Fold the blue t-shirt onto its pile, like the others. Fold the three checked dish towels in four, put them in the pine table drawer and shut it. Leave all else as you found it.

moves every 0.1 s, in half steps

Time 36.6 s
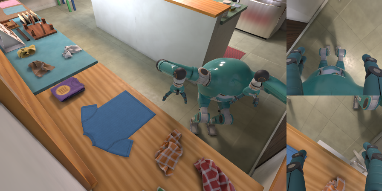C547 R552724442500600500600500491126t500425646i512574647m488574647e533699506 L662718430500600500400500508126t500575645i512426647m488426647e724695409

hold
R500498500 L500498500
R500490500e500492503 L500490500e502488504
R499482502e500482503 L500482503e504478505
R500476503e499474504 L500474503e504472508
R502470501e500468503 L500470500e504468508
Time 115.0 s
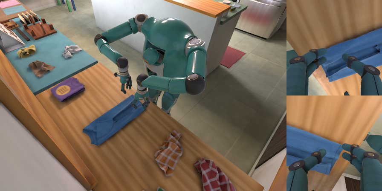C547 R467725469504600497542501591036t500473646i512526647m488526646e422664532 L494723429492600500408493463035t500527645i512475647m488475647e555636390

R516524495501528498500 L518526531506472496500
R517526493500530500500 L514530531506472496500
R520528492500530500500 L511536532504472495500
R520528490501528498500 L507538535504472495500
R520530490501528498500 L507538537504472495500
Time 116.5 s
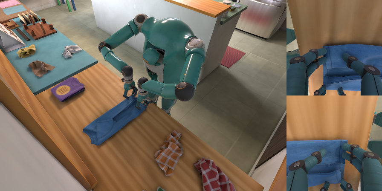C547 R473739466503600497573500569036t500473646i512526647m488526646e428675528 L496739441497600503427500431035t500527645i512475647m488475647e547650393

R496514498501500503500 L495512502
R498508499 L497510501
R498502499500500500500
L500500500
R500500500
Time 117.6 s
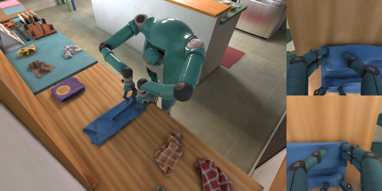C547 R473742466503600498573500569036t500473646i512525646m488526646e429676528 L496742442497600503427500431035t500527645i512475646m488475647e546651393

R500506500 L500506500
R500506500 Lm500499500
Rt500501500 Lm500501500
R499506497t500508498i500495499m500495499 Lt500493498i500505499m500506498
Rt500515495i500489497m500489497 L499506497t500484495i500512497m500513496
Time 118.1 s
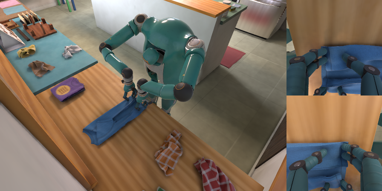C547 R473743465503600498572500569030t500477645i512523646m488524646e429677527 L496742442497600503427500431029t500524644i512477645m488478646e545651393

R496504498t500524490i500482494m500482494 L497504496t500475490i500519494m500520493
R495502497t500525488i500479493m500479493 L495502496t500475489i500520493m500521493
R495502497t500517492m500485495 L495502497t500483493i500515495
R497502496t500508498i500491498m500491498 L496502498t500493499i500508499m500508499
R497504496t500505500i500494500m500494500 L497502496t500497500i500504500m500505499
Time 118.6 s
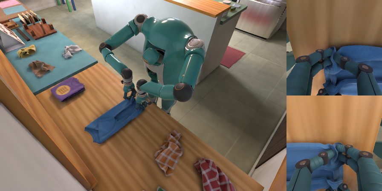C547 R472743465503600498572500569002t500492640i512511643m488511643e429677527 L495743441497600503427500431000t500507640i512490643m488490643e545652393

Rt500506499i500494499 L497504496t500498501i500503500m500504500
R496506498t500506499 L497506496t500500501i500502500m500503500
R495506497t500505499i500494499 L497504496t500499501
R495506496t500504499i500495499m500495499 L497506496t500498500i500503500m500504499
R495506496t500506498i500493498m500493498 L495506496t500495498i500505499m500506498
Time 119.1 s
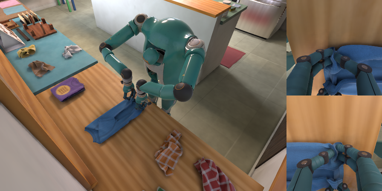C547 R471743464503600498572500569002t500492642i512511644m488512644e429677527 L494743441497600503427500431001t500508642i512490644m488490644e545652394

R495506497t500510496i500490497m500490497 L496504494t500490495i500510497m500511496
R495504497t500513494i500488496m500487496 L496506494t500487494i500512496m500513495
R494504495t500519489i500482492m500482492 L496504494t500481490i500516493m500517492
R494506495t500520488i500481491m500481491 L496504494t500480489i500517493m500518492
Rt500520488i500481491m500481491 L495506493i500518492
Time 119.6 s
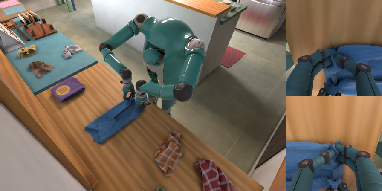C547 R471743463503600498572500569000t500494642i512509645m488510644e429677527 L494743440497600503427500431000t500507642i512491644m488491644e545652393

R495504497t500520488
R495504497 L496504494t500480488m500519491
R494506495 L496504494
hold
R496504498
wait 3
R498506499
hold
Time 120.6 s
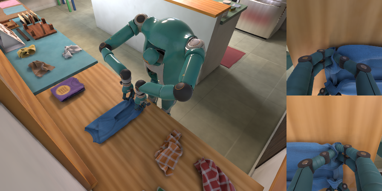C547 R470743463503600497572500569000t500494642i512509644m488509644e429676527 L493742439497600503427500431000t500507642i512491644m488491644e545652394

hold
R497498501 L500498496
R497488501 L498490495498500499500
R496482498 L498482495
R496478498 L498478495m500519491
R496474498 L496476494
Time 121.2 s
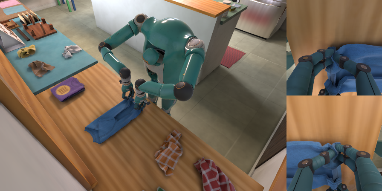C547 R469739463502600497573500569000t500494642i512509645m488509644e428675527 L493739438497600502427500431000t500506642i512492644m488492645e545649393

R495472497 L495476493i500518491
R494470495 L493472492t500480488
R493468492 L491468491501500498500
R487466489 L486464487
R483462485 L484462483
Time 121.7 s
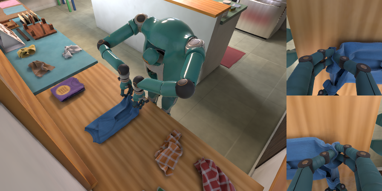C547 R467731461502600497573500569000t500494642i512509645m488509644e427670525 L490731436498600503427500431000t500507642i512492644m488492645e546644393

R480460481 L482460482
R478462480 L480460481
R477464480 L479464479
R477466480 L477468478
R475470479499500502500 L476470477497500501500
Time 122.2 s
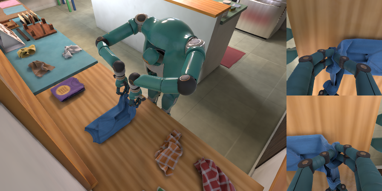C547 R462721456503600497573500569000t500494642i512509645m488509644e426663523 L485721431498600503427500431000t500507642i512492644m488492645e546639393

R476474477498500504500 L474474476
R475476474498500504500 L472476475496500503500e491482505
R471478472498500504500 L470476474
R469478472496500503500 L469478472498500504500
R468480469 L467480468
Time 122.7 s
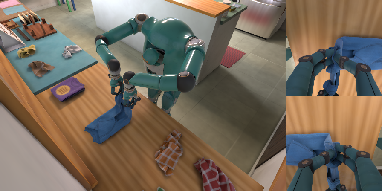C547 R454714448500600496573503569000t500494642i512509645m488509644e426658520 L477713423496600501427497431000t500507642i512492644m488492645e545635394

R466482465496500503500 L467482468496500503500
R467484468 L468484469
R480492481 L479490479
R492498494499500502500
hold
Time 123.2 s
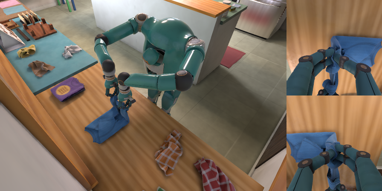C547 R447710442499600494573505569000t500494642i512509645m488508644e428656517 L471710417495600499427496432000t500507642i512492644m488492645e542634395

hold
hold
R500500500
B501500500
B510500500
B525501501
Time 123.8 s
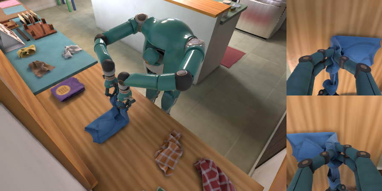C547 R446709441498600493573506569000t500494642i512509645m488508644e426656516 L470709416494600499427495432000t500507642i512492644m488492645e541634394

L495504496500500500500 B538502501
B543502501
B538501501
B524501501
hold
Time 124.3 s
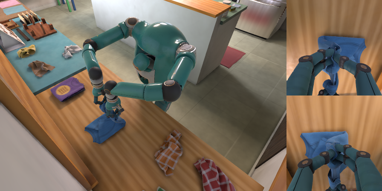C547 R432711427499600494572505569000t500494642i512509645m488508644e413656502 L455711402495600499428496431000t500507642i512492644m488492645e528634380

hold
hold
hold
hold
hold
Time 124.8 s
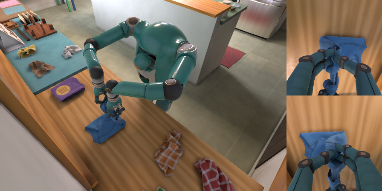C547 R433711428498600494572505569000t500494642i512509645m488508644e413656503 L457710403495600499428495431000t500507642i512492644m488492645e528634381

hold
hold
hold
hold
R500500500 L500500500
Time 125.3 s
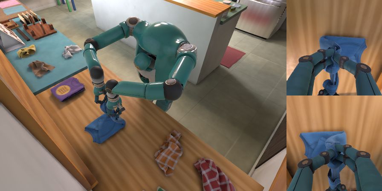C547 R433710428498600494572505569000t500494642i512509645m488508644e413656502 L457710403494600499428495431000t500507642i512492644m488492645e528634381

R496500496499500502500 L496500496499500502500
R485504486496500504500 L484504488496500504500
R477508480493500505500 L474510480494500508500
R473512478492500507500 L473512478494500508500
R473512478492500507500 L474510476492500507500
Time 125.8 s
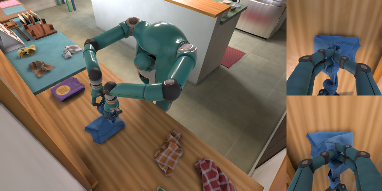C547 R428712424494599490572511568000t500494642i512509645m488508644e413656502 L452712399490599495428489432000t500507642i512493644m488492645e527635381

R476512477494500508500 L475512479492500507500
R478514478494502508500 L477514480494500508500
R477514480492502507500 L477516480494500508500
R477516480492500507500 L477516480493500510500
R477518480492500507500 L477516480491500509500
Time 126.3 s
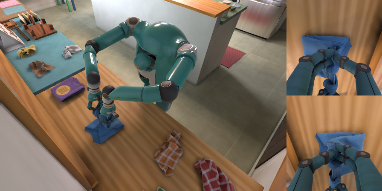C547 R421716417487598483571521567000t500494642i512509645m488508644e415657500 L445716392482598488429478433000t500507642i512493644m488493645e525638382

R478520478492500507500 L478520478492500507500
R479522479492500507500 L477522480495500506500
R478524480494500508500 L479524479495500506500
R478524480494500508500 L480524481492500507500
R482524482493500505500 L481524484494500508500
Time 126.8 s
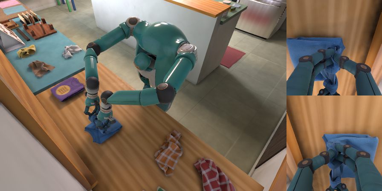C547 R415722411481595477570530565000t500494642i512509645m488508644e417660499 L439722387476595482431470434000t500506642i512493644m488493645e522643383

R484524483493500505500 L482524482494500508500
R485524486494500508500 L483524485492500507500
R487524487494500508500 L486524488492500507500
R488524488492500507500 L488522488494500508500
R490522488492500507500 L490522488494500508500
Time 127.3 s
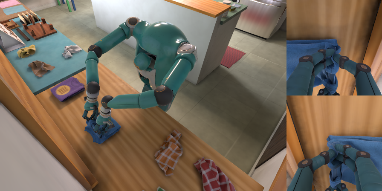C547 R411729408475592471567538563000t500494642i512509644m488508644e418664498 L434728383470592476433462436000t500506642i512493644m488493645e520647384

R491522491493500505500 L491524491495500506500
R490524493493502505500t500521488 L490524493495500506500
R492520494495502506500 L494520495495500506500
L497508496
Ri500481491
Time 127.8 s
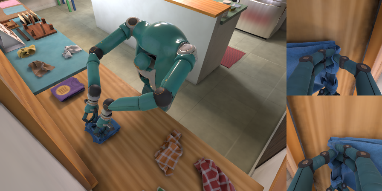C547 R409733406471590468566544561000t500494642i512509645m488508644e419667498 L433733381466590473435456438000t500506642i512493644m488493645e520651385

Rt500521487
Rm500482492
R501504503 L502504501
R502510505501500498500m500482491 L504508504501498498500
R503512508504498497500 L506512505502498496500
R503510508504498497500m500482491 L506510505503500495500
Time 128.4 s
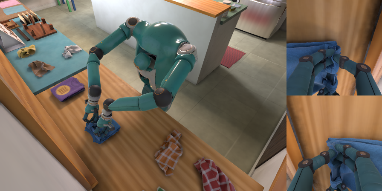C547 R410734407472591468566542562000t500494642i512509645m488508645e419668498 L433734382467590473435458437000t500506642i512493644m488493645e520652385

R504508506504500497500t500518490i500484493m500485493 L504506504t500482490i500515493m500516492e496496503
R503504504504500497500t500515492i500486494m500488494 L503502504504500497500t500484492i500513494m500515493e497494501
R504500502504500497500t500513493i500488495m500489495 L504500502t500485493i500512495m500513494
R504500502502500496500t500506498i500494498m500495498 L504500502502500496500t500493497i500506497m500507497
R502498501502500496500t500494502i500504501m500504501 L502498501502500496500t500506502i500496501m500496501
